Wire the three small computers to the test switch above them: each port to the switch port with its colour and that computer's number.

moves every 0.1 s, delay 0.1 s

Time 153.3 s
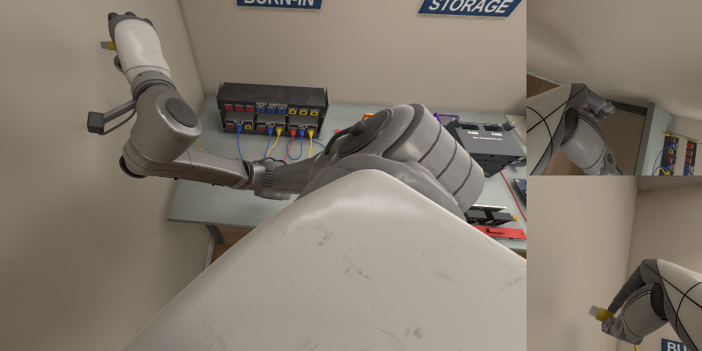C559 R431551355441540570506415553002t516537635i517562636m507548567r489547560e505625325 L430670218540485590556426462104t509510633i525388635m506387635r489387631e435592111 E453559

Rt502519494
Rt502519494
Rt502519494
Rt502519493
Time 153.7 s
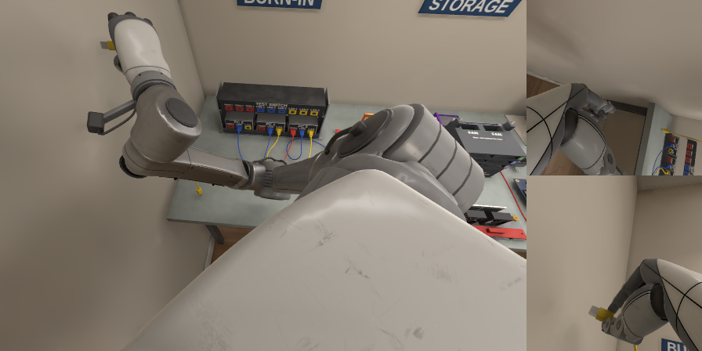C559 R431551355441540570506415553002t516537635i517562636m507548567r489547560e505625325 L430670218540485590556426462104t509510633i525388635m506387635r489387631e435592111 E453559

Rt502519493
Rt502519493
Rt502519494
Rt502519494
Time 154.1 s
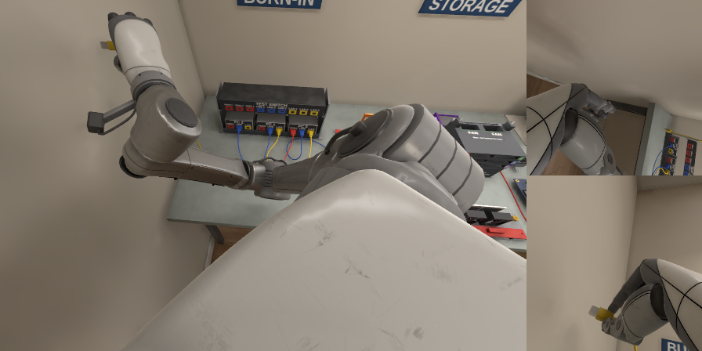C559 R431551355441540570506415553002t516537634i517562636m507548567r489547560e505625325 L430670218540485590556426462104t509510633i525388635m506387635r489387631e435592111 E453559

Rt502519494
Rt502519494
Rt502519494
Rt502519493
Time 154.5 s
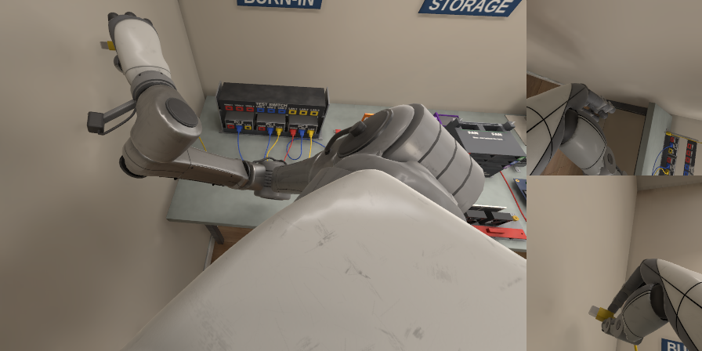C559 R431551355441540570506415553002t516537635i517562636m507548567r489547560e505625325 L430670218540485590556426462104t509510633i525388635m506387635r489387631e435592111 E453559

Rt502519493
Rt502519493
Rt502519494
Rt502519494
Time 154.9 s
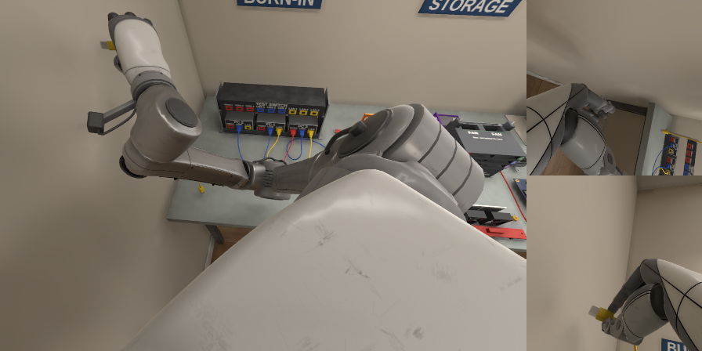C559 R431551355441540570506415553002t516537634i517562636m507548567r489547560e505625325 L430670218540485590556426462104t509510633i525388635m506387635r489387631e435592111 E453559

Rt502519494
Rt502519494
Rt502519494
Rt502519493
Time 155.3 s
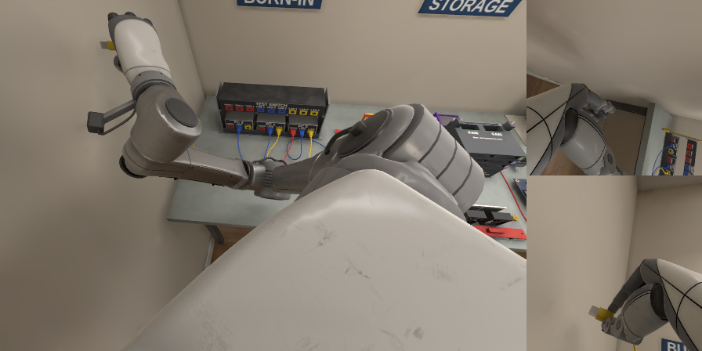C559 R431551355441540570506415553002t516537635i517562636m507548567r489547560e505625325 L430670218540485590556426462104t509510633i525388635m506387635r489387631e435592111 E453559

Rt502519493
Rt502519493
Rt502519494
Rt502519494
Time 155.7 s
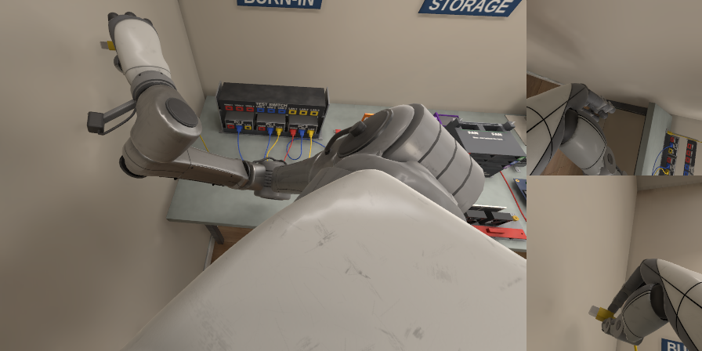C559 R431551355441540570506415553002t516537634i517562636m507548567r489547560e505625325 L430670218540485590556426462104t509510633i525388635m506387635r489387631e435592111 E453559

Rt502519494
Rt502519494
Rt502519493
Rt502519493
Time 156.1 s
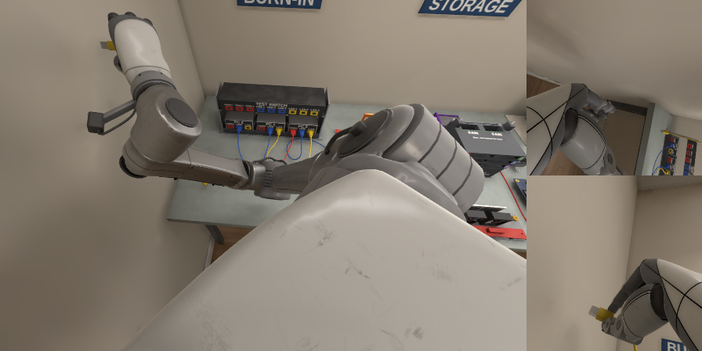C559 R431551355441540570506415553002t516537635i517562636m507548567r489547560e505625325 L430670218540485590556426462104t509510633i525388635m506387635r489387631e435592111 E453559

Rt502519493
Rt502518494
Rt502518494
Rt502519494
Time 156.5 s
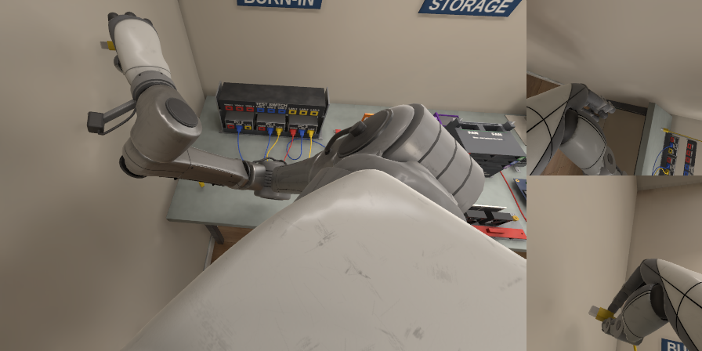C559 R431551355441540570506415553002t516537634i517562636m507548567r489547560e505625325 L430670218540485590556426462104t509510633i525388635m506387635r489387631e435592111 E453559

Rt502519494
Rt502519494
Rt502519494
Rt502519493
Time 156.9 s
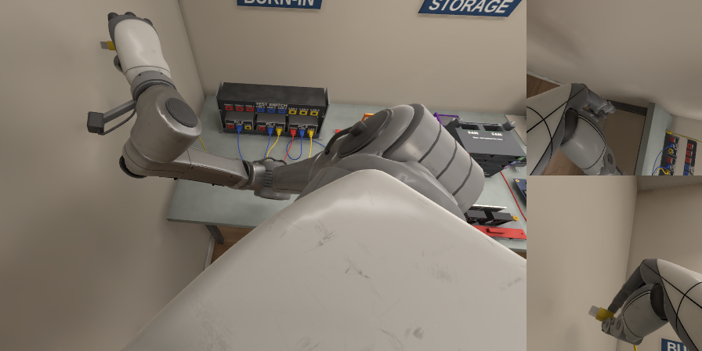C559 R431551355441540570506415553002t516537635i517562636m507548567r489547560e505625325 L430670218540485590556426462104t509510633i525388635m506387635r489387631e435592111 E453559

Rt502519493
Rt502519493
Rt501518494i503481492
Rt501518494
